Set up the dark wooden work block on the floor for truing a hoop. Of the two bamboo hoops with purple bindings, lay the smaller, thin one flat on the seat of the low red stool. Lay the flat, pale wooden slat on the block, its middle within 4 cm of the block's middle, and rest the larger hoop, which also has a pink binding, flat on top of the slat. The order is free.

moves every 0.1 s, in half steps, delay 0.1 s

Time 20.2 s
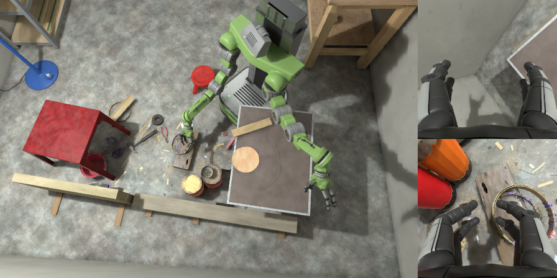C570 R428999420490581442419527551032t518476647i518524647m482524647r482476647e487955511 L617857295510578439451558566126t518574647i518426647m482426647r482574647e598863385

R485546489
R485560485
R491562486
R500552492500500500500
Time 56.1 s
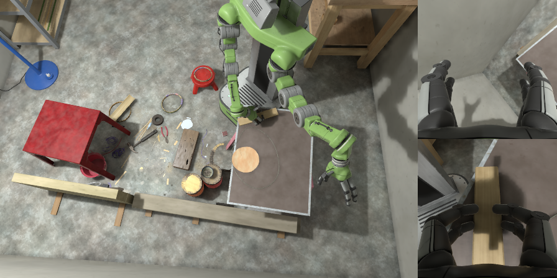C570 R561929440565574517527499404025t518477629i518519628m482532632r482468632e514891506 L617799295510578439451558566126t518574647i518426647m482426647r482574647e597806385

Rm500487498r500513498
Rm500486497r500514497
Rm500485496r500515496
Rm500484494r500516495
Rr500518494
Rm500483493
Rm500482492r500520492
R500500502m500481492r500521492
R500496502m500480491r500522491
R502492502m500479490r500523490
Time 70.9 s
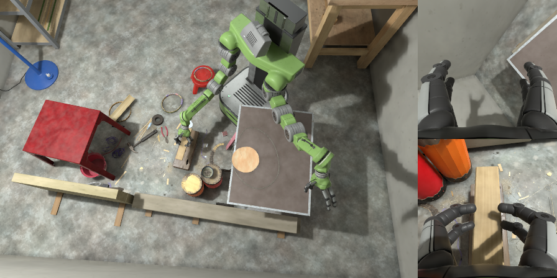C570 R419999417482574436404500527033t518475630i518524630m482531632r482468633e485953511 L617856295510578439451558566126t518574647i518426647m482426647r482574647e598863385

R500524502
R502550502
R504574502
R504586502
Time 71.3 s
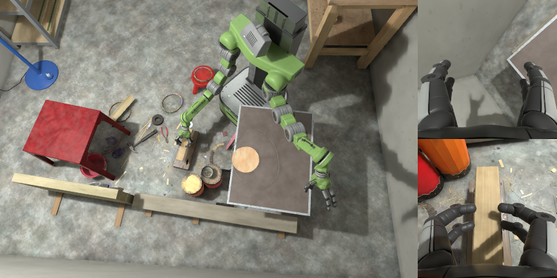C570 R419999417482574436404500527033t518475630i518524630m482531632r482468633e485954510 L617856295510578439451558566126t518574647i518426647m482426647r482574647e598863385

R502582504
R502568504500500502500
R500550504
R502536502
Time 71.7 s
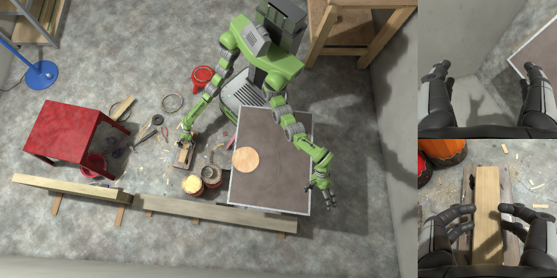C570 R420999418482574436404500527033t518475630i518524630m482531632r482468633e481954506 L617856295510578439451558566126t518574647i518426647m482426647r482574647e598863385

R500516502
R500504502
Rr500534481
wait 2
R500498500
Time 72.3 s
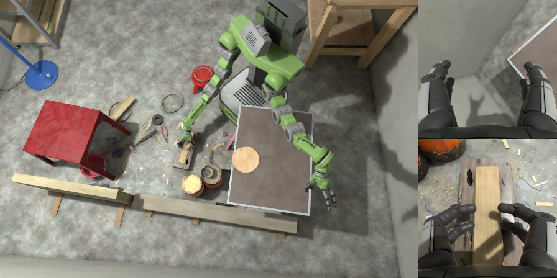C570 R420999418482574436404499527033t518475630i518524630m482531632r482468633e479954504 L617856295510578439451558565126t518574647i518426647m482426647r482574647e598863385

hold
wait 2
Rt500497500i500504500m500469482r500531482
R500500500t500491504i500511505m500473489r500527489
R502502502t500488509i500515512m500475501r500526501
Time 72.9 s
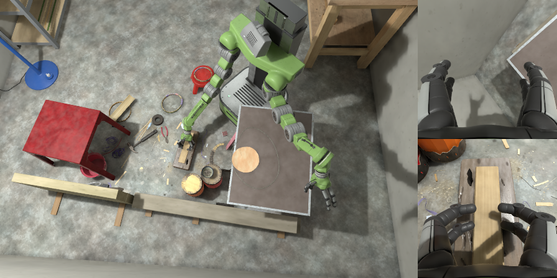C570 R420999418482574436404499527034t518475630i518525630m482531632r482468633e479954504 L617856295510578439451558566126t518574647i518426647m482426647r482574647e598863385

R502502502t500486513i500514513m500475504r500525504
Rt500491510i500509509m500479507r500521507
Rm500484505r500517505
Rm500487503r500514503
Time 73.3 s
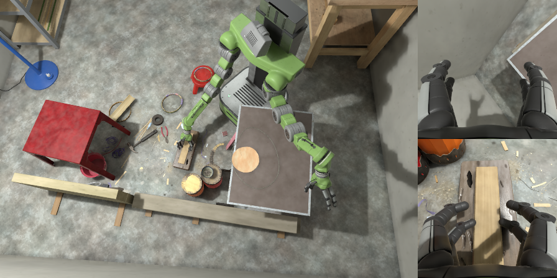C570 R419999418481574436404499527066t518459643i518542643m482529642r482470642e479953505 L618856295510578439451558565126t518574647i518426647m482426647r482574647e598863385

Rt500498501m500491502r500511502
Rt500500499m500493500r500508500 L498498502
Rt500499499m500496500r500505500
Rm500498500r500503500
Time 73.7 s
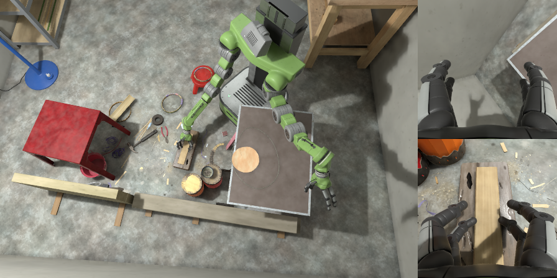C570 R419999417481574436404499527069t518458645i518543645m482529647r482470646e479953505 L618856295510578439451558565126t518574647i518426647m482426647r482574647e597863385

Rt500499500m500501499r500501500
R508518504m500503499r500498500
R508514506m500504499r500496499
R506506504m500504499r500496499
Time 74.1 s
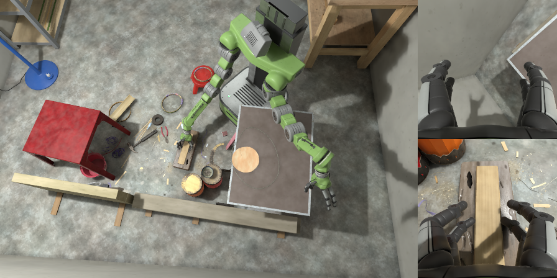C570 R419999417481574436404499527069t518458644i518543645m482535646r482467646e479953504 L617856295510578439451558566126t518574647i518426647m482426647r482574647e598863385

R504496504m500503499r500494499
R504486504m500503499r500493499
R500470502m500504499r500493499
R498456506m500504500r500495500
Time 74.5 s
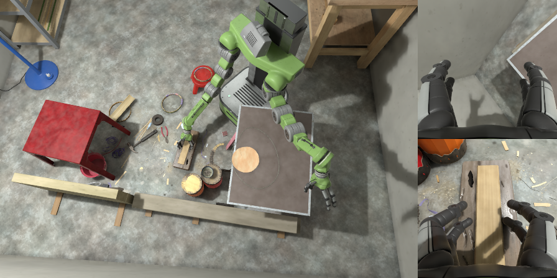C570 R420999418482575436404499527069t518457644i518543645m482538645r482462645e480954506 L617856295510578439451558566126t518574647i518426647m482426647r482574647e598863385

R495452518
R490454535
R489468531
R495486514
